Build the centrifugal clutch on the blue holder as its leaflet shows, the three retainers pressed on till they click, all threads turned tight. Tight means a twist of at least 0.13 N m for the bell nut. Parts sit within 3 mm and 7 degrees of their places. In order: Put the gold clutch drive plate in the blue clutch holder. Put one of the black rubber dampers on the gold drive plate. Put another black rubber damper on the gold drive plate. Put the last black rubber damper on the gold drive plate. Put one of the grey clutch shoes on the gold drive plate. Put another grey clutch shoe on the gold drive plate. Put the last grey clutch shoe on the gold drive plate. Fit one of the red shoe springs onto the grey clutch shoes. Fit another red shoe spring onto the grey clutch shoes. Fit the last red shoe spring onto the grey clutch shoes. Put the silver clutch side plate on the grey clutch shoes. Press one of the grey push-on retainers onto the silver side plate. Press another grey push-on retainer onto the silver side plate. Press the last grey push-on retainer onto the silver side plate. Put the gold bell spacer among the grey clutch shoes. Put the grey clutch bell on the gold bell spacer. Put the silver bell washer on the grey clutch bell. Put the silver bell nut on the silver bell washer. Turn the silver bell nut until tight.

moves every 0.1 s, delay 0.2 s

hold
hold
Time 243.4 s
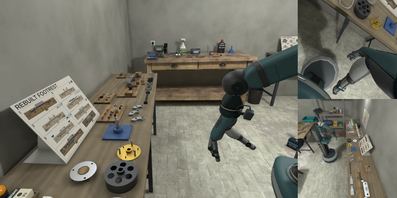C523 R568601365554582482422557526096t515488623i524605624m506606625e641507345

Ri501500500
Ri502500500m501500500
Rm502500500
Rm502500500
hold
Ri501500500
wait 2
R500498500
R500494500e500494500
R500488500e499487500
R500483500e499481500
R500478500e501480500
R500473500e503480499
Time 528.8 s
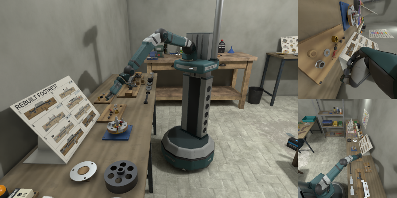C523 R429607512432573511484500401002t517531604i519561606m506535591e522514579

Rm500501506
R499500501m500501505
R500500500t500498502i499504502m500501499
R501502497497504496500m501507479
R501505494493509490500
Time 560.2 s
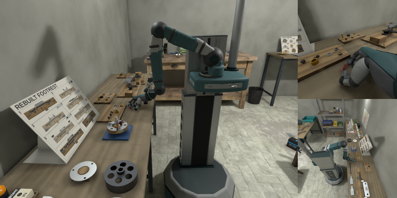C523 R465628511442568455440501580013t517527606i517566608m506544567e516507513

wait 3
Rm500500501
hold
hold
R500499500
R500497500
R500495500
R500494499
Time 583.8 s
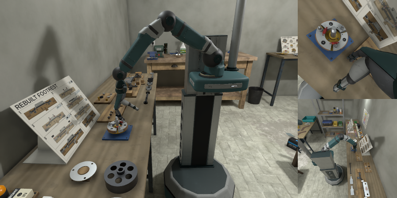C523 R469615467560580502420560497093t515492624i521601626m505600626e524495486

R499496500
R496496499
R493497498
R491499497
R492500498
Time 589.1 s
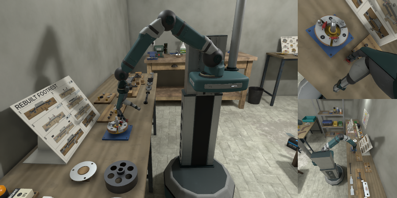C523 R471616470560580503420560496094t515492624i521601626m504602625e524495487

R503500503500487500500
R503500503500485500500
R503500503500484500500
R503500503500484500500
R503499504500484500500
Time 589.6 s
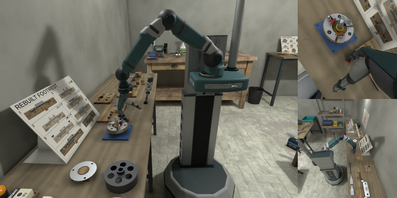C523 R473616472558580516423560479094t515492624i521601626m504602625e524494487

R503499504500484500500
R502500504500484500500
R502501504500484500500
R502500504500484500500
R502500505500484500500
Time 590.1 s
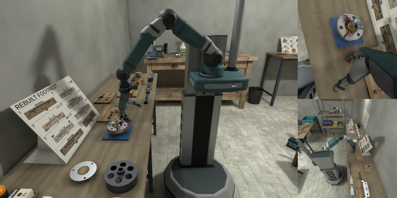C523 R474616475550580533433560457094t515492624i521601626m504602625e525493487

R501500505500484500500
R500500504500484499500
R500500504500484499500
R501500504500485500500
R501500505500485500500
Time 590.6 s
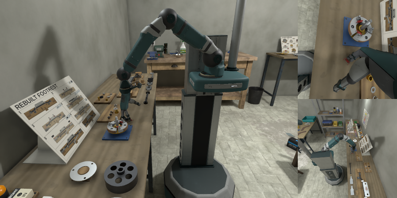C523 R474616477539580546449560439094t515492624i521601626m504602625e525493487

R500500505500484500500
R499500505500485500500
R500500504500491500500
R502500505
R503500505
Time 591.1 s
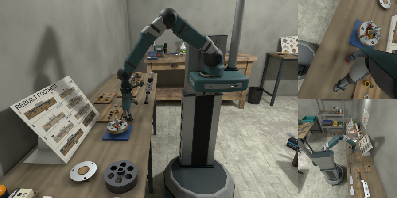C523 R473616480525580554466560428094t515492624i521601626m504602625e525493487

R502499505
R501499503
hold
hold
hold
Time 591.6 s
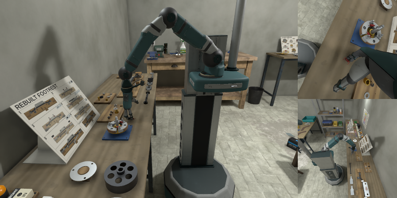C523 R474616482525580554466560428094t515492624i521601626m504602625e526492488

hold
R502500501
R503500503
R503500504
R503500505
R503500505
R502500504500501500500
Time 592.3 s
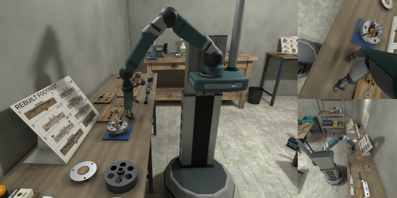C523 R475616484525580554466560428094t515492624i521601626m504602625e526491489

R503500503500507500500
R503500502500514500500
R504500502500517500500
R504500501500517500500
R504500501500517500500
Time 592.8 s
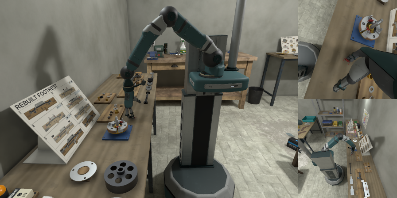C523 R477616485534580549454560434094t515492624i521601626m504602625e527490490

R503500500500517500500
R503500500500517500500
R504500500500517500500
R505500500500517500500
R504500500500517500500
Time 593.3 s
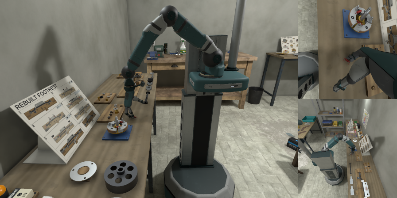C523 R480616485548580536436560452094t515492624i521601626m504602625e527490492

R503500499500517500500
R504500499500517500500
R504500499500517500500
R504500499500517500500
R503500498500517500500
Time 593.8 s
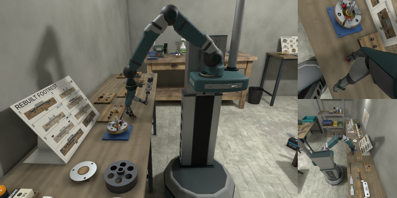C523 R482616484557580521425560473094t515492624i521601626m504602625e528489492

R503499498500517500500
R503499498500517500500
R503500497500517500500
R503500497500517500500
R503500497500517500500
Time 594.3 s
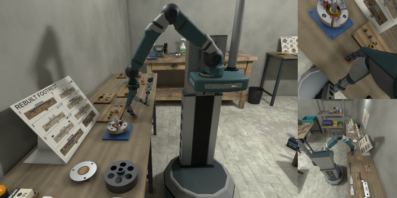C523 R484616482560580500420560501094t515492624i521601626m504602625e529487493

R503500497500517500500
R503500497500516500500
R502500497500516500500
R502500497500517500500
R502500497500517500500
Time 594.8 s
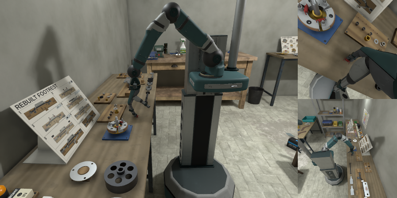C523 R485616480557580481424560525094t515492624i521601626m504602625e530486493

R502500496500517500500
R501500496500517500500
R501500496500517500500
R501500497500517500500
R501500497500517500500
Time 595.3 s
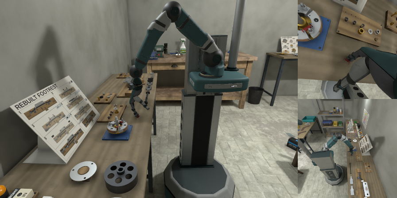C523 R486616477548580464436560548094t515492624i521601626m504602625e531485493

R500500496500517500500
R500500496500517500500
R500500496500517500500
R500499496500517500500
R499499496500517500500
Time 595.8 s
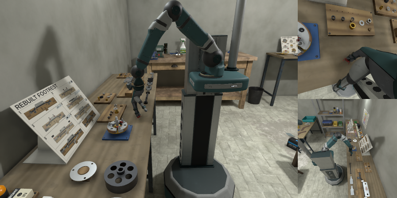C523 R485616475534580450455560566094t515492624i521601626m504602625e532484492

R499500496500517500500
R499500496500517500500
R499500497500517500500
R499500497500517500500
R498500497500517500500
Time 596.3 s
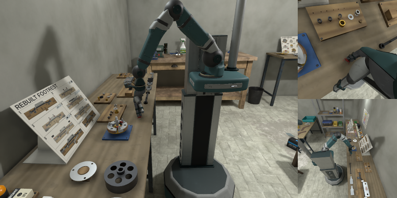C523 R484616472518580443476560576094t515492624i521601626m504602625e533483491

R498500496500517500500
R498500496500517500500
R498500497500517500500
R497500498500517500500
R497500498500517500500
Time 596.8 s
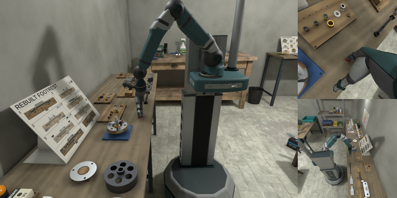C523 R482616470497580440504560580094t515492624i521601626m504602625e534483489

R497500497500517500500
R497500497500517500500
R497500498500517500500
R497500499500517500500
R497500499500517500500
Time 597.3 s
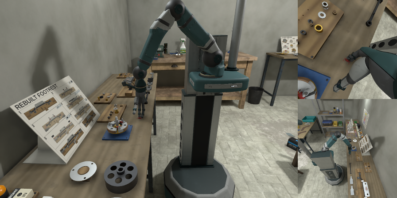C523 R480616469478580444529560574094t515492624i521601626m504602625e534483488

R497500498500517500500
R496500498500515500500
R497500499500509500500
hold
hold
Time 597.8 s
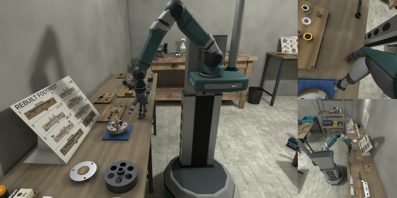C523 R477616469464580452548560564094t515492624i521601626m504602625e534484486

R500500500500500500500
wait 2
R500499500500502500500
R499499500500504500500
R498500499500505500500
R498501498500505500500
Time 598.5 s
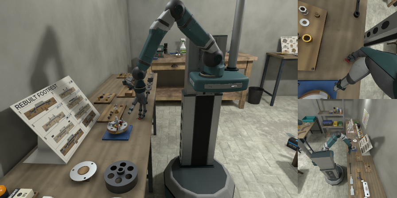C523 R477616469462580453550560562094t515492624i521601626m504602625e534484486

R499500499
hold
R501498502
R502496503
R503487503
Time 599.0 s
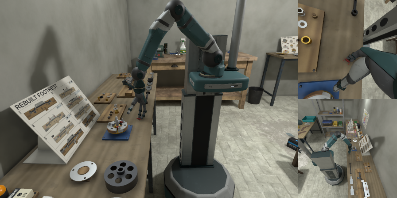C523 R477616469460580455553560560094t515492624i521601626m504602625e534484486

R502479502
R501478501
R501482500
R500490500
hold
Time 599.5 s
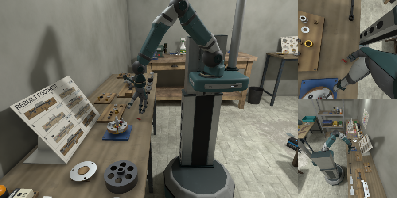C523 R477608470460580455553560560094t515492624i521601626m504602625e538480488

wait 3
Rm500499500
Rt500499500i499501499m500485499
Rt500498500i497503499m501456483
Rt500496499i495504498m502449464
Ri496505498m502460453
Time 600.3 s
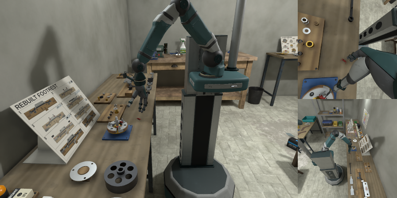C523 R477606470460580455553560560090t515491624i520600626m504593625e540478488

Rm502483466
hold
Rm500499495
Rm500500498
R501500501499497503500t500511501i499487501
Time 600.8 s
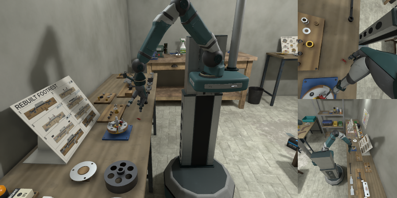C523 R477606470460580455553560560070t515488623i516604624m506544576e540478488

R502500503498490508500
R503500505498483514500t500513501i500488499
R505501507499478519500t500510496i500490489
R505501508501475522500t500511489i501488482
R505501508504475523500t500513483i501490484
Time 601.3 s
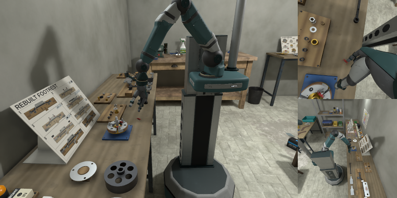C523 R478606471458573446531568566051t516501624i515589625m506544574e543475490

R505501509506476524500t500509486i501491492
R505501508509476524500t501511491i500497498
R505504507511477524500t500504497i500495500
R505511507513479524500t500503499
R505521507515481524500t500503500
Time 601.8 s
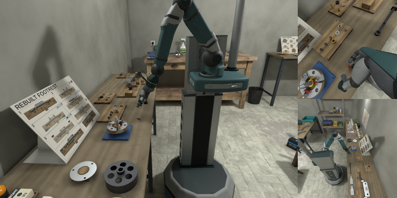C523 R481606474458561433469560574026t516518607i516574608m506544574e542476493

R504531506517482524500t500500499
R504533505516485522500t501504499i501495498m500500498
R505530504514488519500t500502500i500499500m500499500
R504523503512492515500t500503499i501495498m500500499
R502516502508495510500t500501500i500502501m500500501
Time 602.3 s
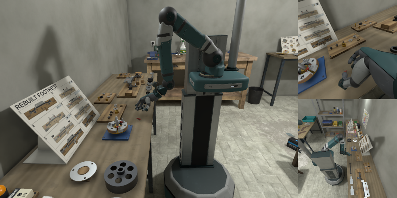C523 R483619477455562436428517567020t517522606i517569607m506544574e520499492

R501509501504497506500
hold
R500501500
R500501500500500500500
R500500500
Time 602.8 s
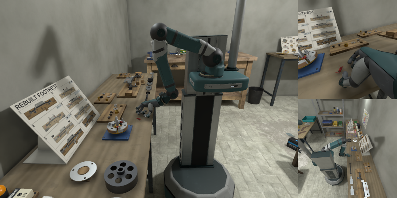C523 R484625478451562439422500562019t517523606i517571608m506544574e514509492

hold
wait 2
R500500501
B502500500
R500500502 B503500500
hold
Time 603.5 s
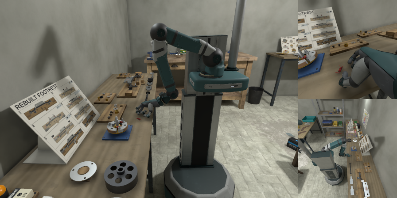C523 R484625479451562439422500562019t517523606i517571608m506544574e514509491

R500500501500500500500
hold
hold
hold
R500498505501501499500
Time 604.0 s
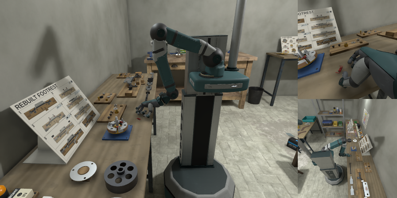C523 R484625478451562439422500563019t517523606i517571608m506544574e514509491

R500496510503501498500
R500495512504501498500
R500495512503501498500
R500496511503501498500
R499497509502501499500
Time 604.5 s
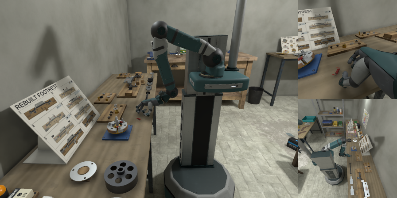C523 R484624482452566443423499564019t517523606i517571608m506544574e516505495

R500498505501501499500
R500499502
hold
hold
B504500500
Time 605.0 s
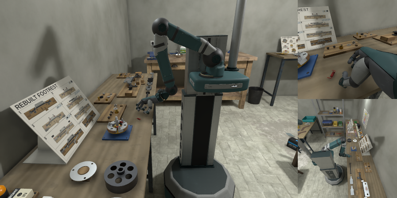C523 R484623485452568445424499565019t517523606i517571608m506544574e517503497

B513500500
B522500500
B522500500
B513500500
hold
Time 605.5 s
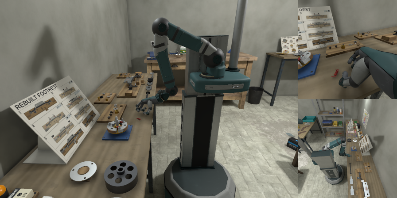C523 R484623479452568445424499565019t517523606i517571608m506544574e517503489

hold
hold
hold
hold
hold
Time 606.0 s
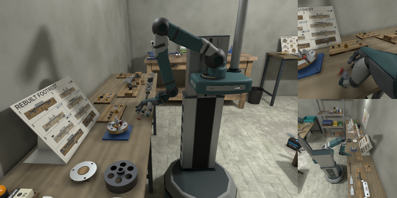C523 R484623477452568445424499565019t517523606i517571608m506544574e517503488

R499502498
R498505497500499500500
R496508496
R496509495500499500500
R497508495500499500500
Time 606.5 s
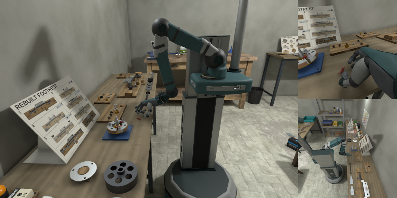C523 R483624476452568445423499564019t517523606i517571608m506544574e516505488

R497507495500499501500
R497505497
R498503498
R499502499
hold
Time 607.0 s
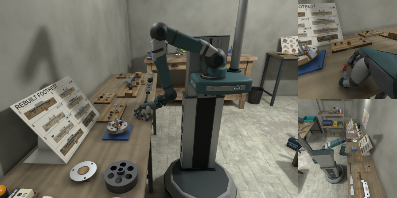C523 R481628474453568444422498563019t517523606i517571608m506544574e514508486

hold
hold
Rt500499501
R500500500500500500500
hold
hold
hold
R501500500
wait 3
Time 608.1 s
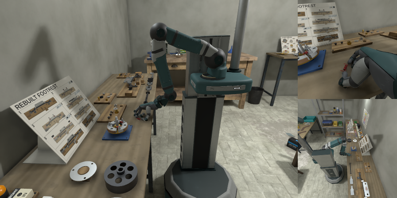C523 R481628474453568443422498563019t517523607i517571608m506544574e514509486

hold
Rt499500500
hold
hold
R500500501
Rt499500499
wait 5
Rt500504501i500495500
Rt501504501
Ri501495500
Rt501503500i501496500
Rt500501500i500499500
Rt500500499i500498499m500500499
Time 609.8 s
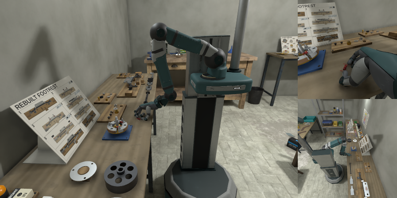C523 R481628474453568444422498563014t517526607i518566608m506544574e514509486

Rt499502498i500496498m500500497
Rt500503498i501495498
Rt500505498i501494498m500500497
Rm500500497
Rm500500497
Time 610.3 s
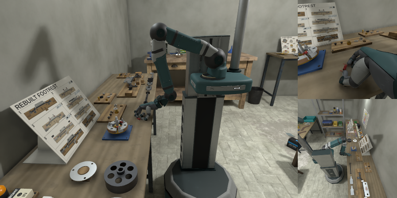C523 R481628474453568444422498563013t517526607i517566608m506544572e514509486

Ri501493497m500500497
hold
Rt500502499i501496499
Rt500500499i501500500m500500501
Rt500498500i500502500
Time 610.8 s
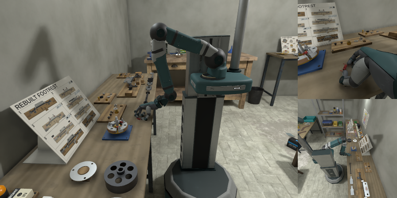C523 R481628474453568444422498563013t517526607i517566608m506544568e514509486

Rt499496501i499504500
Rt500497501i499504500m500500501
Rt500499500m500500503
hold
hold
